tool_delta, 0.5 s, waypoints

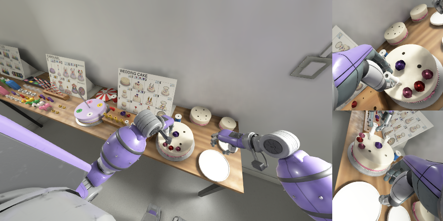R 247 498 214, 0 100 0, -64 0 77, 38, tips 15 21 124, 24 73 125, 6 73 125, -10 40 66. L 3 490 289, -3 100 0, -53 -2 -85, 13, tips 15 -32 125, 23 -61 125, 6 -60 125, -10 -43 56. Base. Head 20 48. Camera 635, 0 74 67, 100 0 0

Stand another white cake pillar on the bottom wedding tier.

R500500500500500500501t500500500i500500500m500500500r500500500 L501500527500500500487t500488497i499504499m500508496r500500500 B500500500
